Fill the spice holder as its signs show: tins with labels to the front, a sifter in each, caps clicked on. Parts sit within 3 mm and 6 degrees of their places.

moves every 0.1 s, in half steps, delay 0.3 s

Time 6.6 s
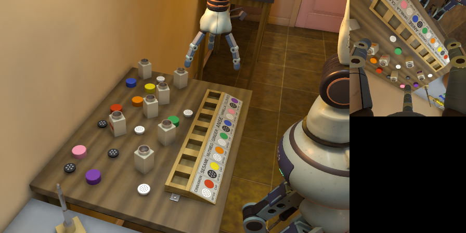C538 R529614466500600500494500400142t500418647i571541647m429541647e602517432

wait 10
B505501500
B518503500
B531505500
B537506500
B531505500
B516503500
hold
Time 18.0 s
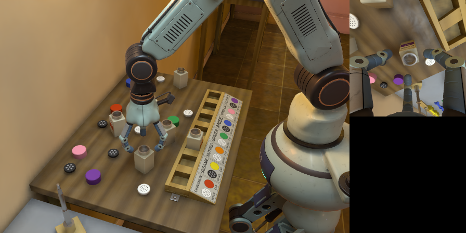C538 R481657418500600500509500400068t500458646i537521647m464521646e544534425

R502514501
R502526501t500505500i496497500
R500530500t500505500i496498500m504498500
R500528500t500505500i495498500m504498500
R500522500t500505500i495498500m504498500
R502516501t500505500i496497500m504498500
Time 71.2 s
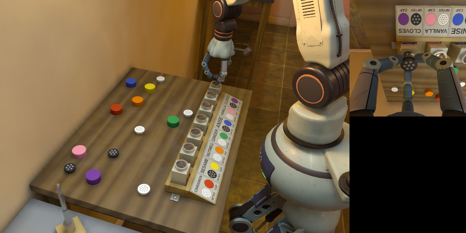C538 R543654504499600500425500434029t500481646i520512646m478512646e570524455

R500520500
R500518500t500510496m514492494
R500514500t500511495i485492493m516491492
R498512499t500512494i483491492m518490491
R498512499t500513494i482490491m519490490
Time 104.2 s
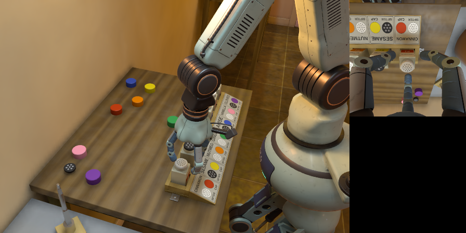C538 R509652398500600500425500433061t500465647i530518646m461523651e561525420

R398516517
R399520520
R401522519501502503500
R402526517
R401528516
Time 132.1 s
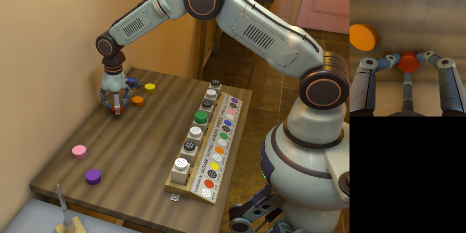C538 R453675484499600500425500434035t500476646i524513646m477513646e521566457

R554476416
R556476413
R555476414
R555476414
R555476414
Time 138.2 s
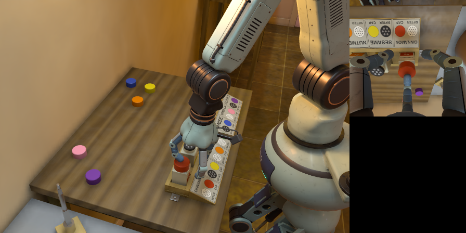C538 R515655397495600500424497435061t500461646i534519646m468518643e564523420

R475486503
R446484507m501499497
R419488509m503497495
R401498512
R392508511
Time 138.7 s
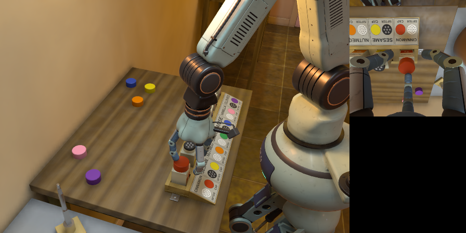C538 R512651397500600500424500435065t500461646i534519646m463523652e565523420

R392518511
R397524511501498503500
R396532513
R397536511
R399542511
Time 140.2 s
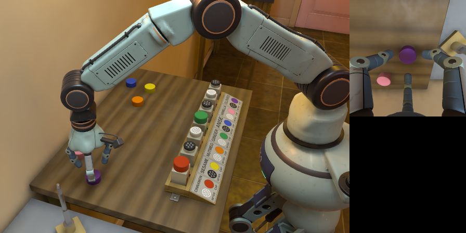C538 R445668405500600500425500434062t500461646i534519646m466520647e519561417

R500514500
R500524500499502502500t500504500i496498500
R500530500t500504500i496498500m505497500
R502528501t500504500i496498500m505497500
R500522500t500504500i496498500m505497500
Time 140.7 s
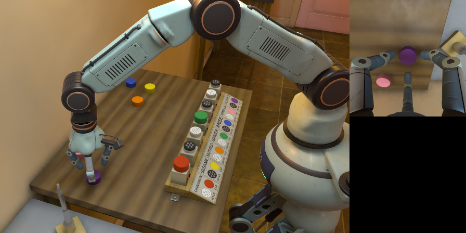C538 R445671405499600500424499434053t500465646i530517646m471517647e519562417

R500516500t500504500i496498500m505497500
Rt500504500i496498500m505497500
R500502500t500504500i496498500m505497499
Rt500501500i501500500m500500499
Rt500505498i492496497m509495496
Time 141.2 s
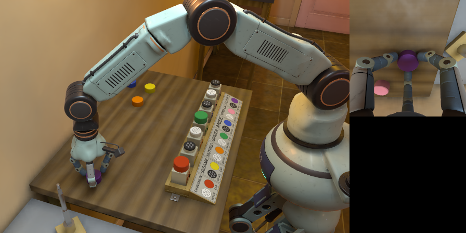C538 R445676405499600499424499435040t500471646i525514646m477513647e517565417

Rt500512496i484491493m517490492
Rt500517493i477487489m523487488
Rm521488489
hold
R502500501t500519492i476487487m523487487
R507494507t500521491i474485485m525486485
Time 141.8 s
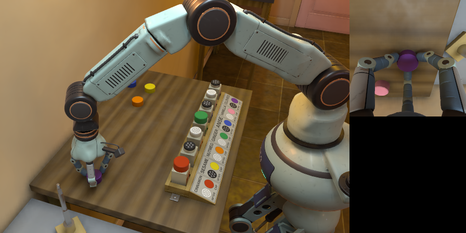C538 R445676405499600499424499435036t500473646i524513646m479512646e517565417

R516486517i473485485m526485485
R535480535
R553480554
R566480569
R571480572
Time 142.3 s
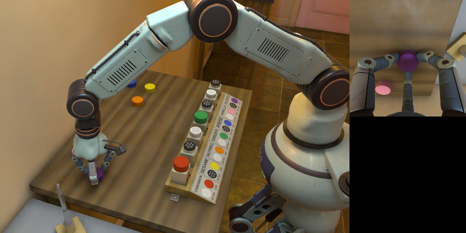C538 R448674407499600499424499435035t500473646i523513646m480512646e520560419

R573480576
R575482577t500520491i474485486m525486486
R573482576
R571482575
R571480575
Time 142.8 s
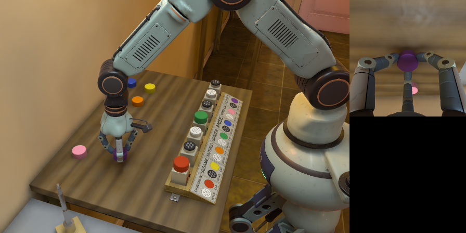C538 R466669426498600499424498435035t500473646i523513646m480512646e531545429

R571480575
R571480575
R574480574
R573478576
R571476575
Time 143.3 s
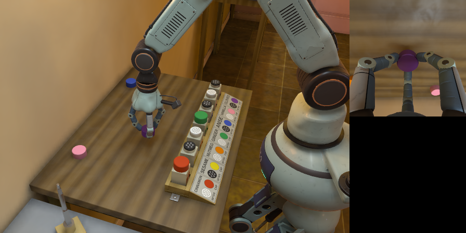C538 R486664447498600499424498435035t500473646i524513646m480512646e544534438

R572476573502498497500
R572476573
R571476575501500498500
R570476574
R571476575
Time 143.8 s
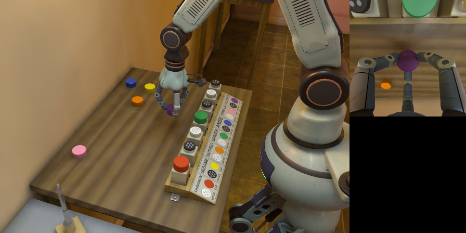C538 R504658465499600499425499434035t500473646i524513646m480512646e555528443

R571476575
R570478574t500521491i473485485m524485486
R571480575
R568484573
R561488566
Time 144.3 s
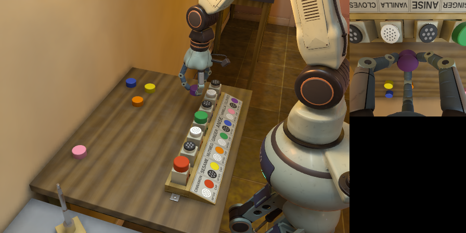C538 R525651487499600499425499434035t500473646i524513646m480512646e568523447

R543496548
R526500530
R510502514
hold
hold
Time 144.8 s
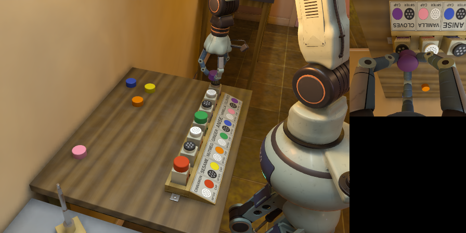C538 R540648503499600499425499434035t500473646i523513646m480512646e572523451

hold
R500512500499500497500
R500524500
R498530499
R500530500
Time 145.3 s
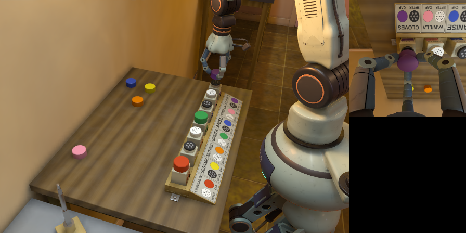C538 R541648504500600500425500434035t500473646i523513646m480512646e572523452

R500528500498500499500
R500526500
R500528500
R500526500i474484485m524486486
R500526500
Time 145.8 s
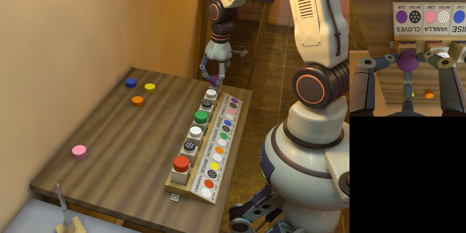C538 R541655504501600499425500434035t500473646i523513646m480512646e568526457

R500528500t500521490i473484485m527485484
R500528500t500523489i471483483m528484482
Rt500524489i469483483m529483482
Ri469483482
Rm529483482
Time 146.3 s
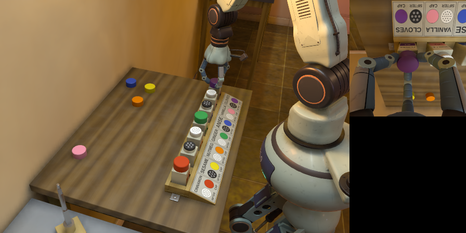C538 R541658504501600500425501434035t500473645i524513645m481512644e567527459

hold
hold
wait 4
R501514498t500518493i476487489m523486488
R501506498t500506498i491495497m508495497
R500504500t500499500i501500500m499500500
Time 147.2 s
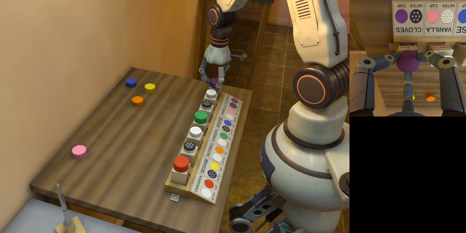C538 R541658504501600500425501434035t500473645i524513644m481512644e567527459

R500502500t500497500i502501500m498501500
R500492500t500496500i503502500m497502500
R500480500t500490501i508506501m488507501
R494466501t500491501i508506501m487507501
R486462503t500494501i505504501m491505501
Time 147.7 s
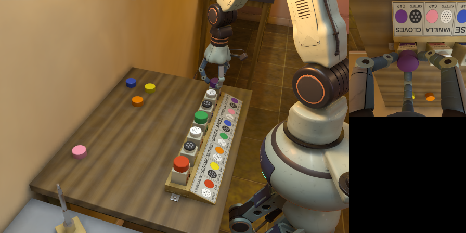C538 R541657504501600499425500434042t500470645i527514645m478513645e567526458

R469478509
R447496517
R424510524
R409518526502500501500
R403524527
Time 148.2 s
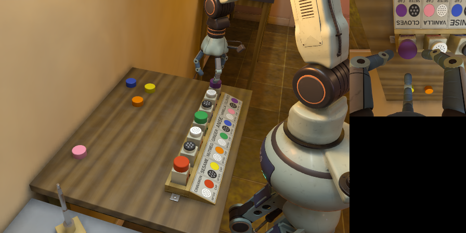C538 R536651506501600499425500434062t500461646i534519646m467520646e569525455

R402526529
R402528529501500503500
R405528528
R405530528
R406534527
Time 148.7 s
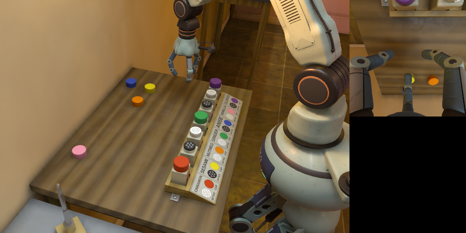C538 R512656513501600499425501434062t500461646i534520646m467520646e555534464

R413538524501500503500
R428536521
R446526516
R468514511
R485506505
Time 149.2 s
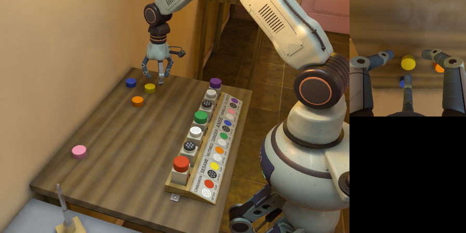C538 R487665520501600499425500434062t500461646i534520646m467520646e540550472

hold
hold
R500500500502500501500
hold
hold
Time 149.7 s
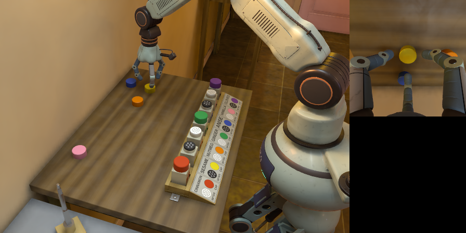C538 R481668522500600500425500434062t500461646i534520646m467520646e536557474

R502514501t500505500i496498500m503497500
R502526501
R500532500499498502500t500505500i496498500m504498500
R498528499t500505500i496498500m504498500
R500522500500500500500t500504500i497498500
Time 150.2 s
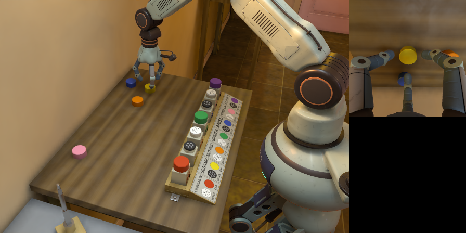C538 R481671522500600500425500434056t500465646i531518646m469518646e535558475

R500516500t500504500i497498500m503498500
Rt500504500i497498500m503498500
Rt500504500i497498500m503498500
R500500500t500504500i497498500m503498500
Rt500504500i497498500m503498500
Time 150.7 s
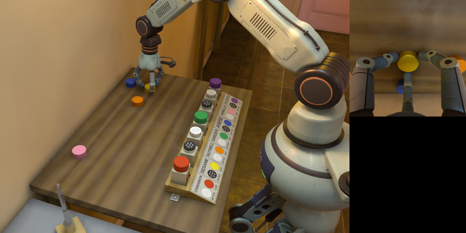C538 R481676522499600500425499434044t500471646i526515646m473515646e534561476

Rt500501500i499500500m501500500
Rt500506498i492495497m509495497
Rt500513494i483490492m517490492
Rt500517492i479487489m521487489
R501500498t500519491i476486487m523486487
R504492490t500522490i473484485m527484485
R508482476t500523488i471483482m528484483
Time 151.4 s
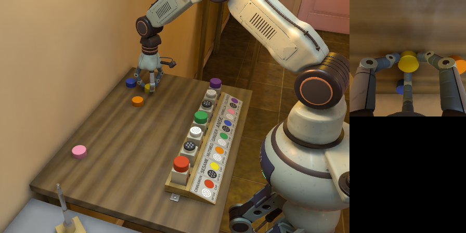C538 R481676522499600500425499434037t500475646i524514646m477514646e534561476

R515476448m529484483
R525476421i472483483
R530476406
R531474397t500523488i471482482m529483482
R531476397i470481481
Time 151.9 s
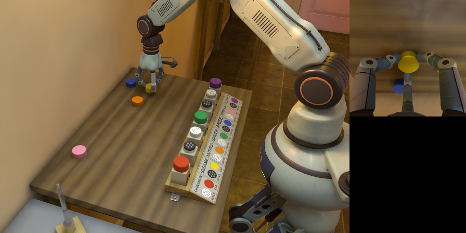C538 R482673516499600500425499434035t500476645i523514645m477513645e535556472

R534474396
R533474398
R533474398
R533474398
R530472399
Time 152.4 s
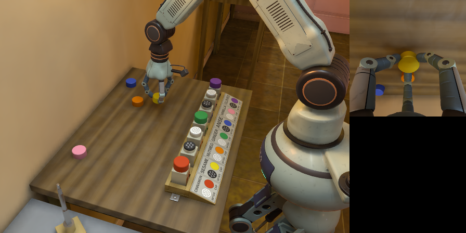C538 R491666489499600501425499434035t500476645i523514645m477513645e542540456

R531470397
R532470400
R533470398
R531470397
R530470399
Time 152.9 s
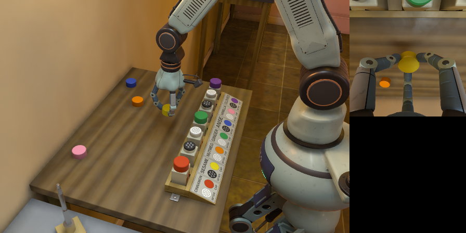C538 R499659461499600501425499434035t500476645i523514645m477513645e553529441

R529470400
R528474402
R527480411
R519490434
R509496459
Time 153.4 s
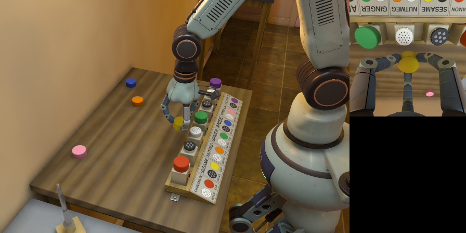C538 R509650430499600501425499434035t500476645i523514645m477513645e568521429

R503500480
hold
hold
hold
R502514501499502497500
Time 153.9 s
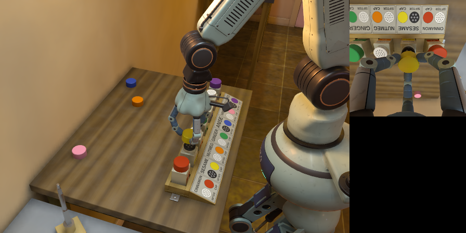C538 R513648418499600500425499434035t500476645i523514645m477513645e571520427

R502526501
R502530501
R502530501
R502528501
R501528498
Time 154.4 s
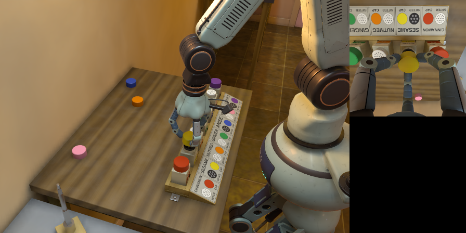C538 R513652418500600500424500434035t500476645i523514645m477513645e567522427

R501526498
R500526500
R500528500
R500530500t500524488i470483482
hold
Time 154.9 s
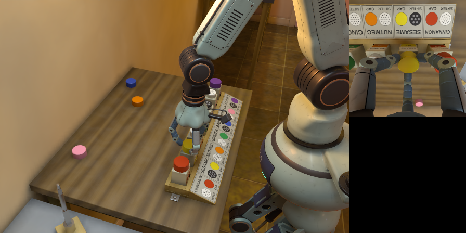C538 R513658418500600500424500434035t500476645i523514645m478513645e562523426

R500528500
R500528500
hold
R500526500t500518492i477486489m522487489
R500516500t500506498i492495498m508495498
R500506500t500499500i500500501m500500501
R500504500t500497500i502501500m498501500
R500502500t500496500i503502500m497502500
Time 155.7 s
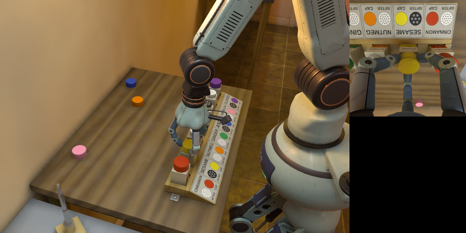C538 R513658418500600500425500434035t500476644i523514644m478513644e561524426

R500486500t500488501i509505501m491505501
R503470499t500488502i511506502m489506502
R509468496i507503502m493504502
R521476492t500497501i502501501
R533490488
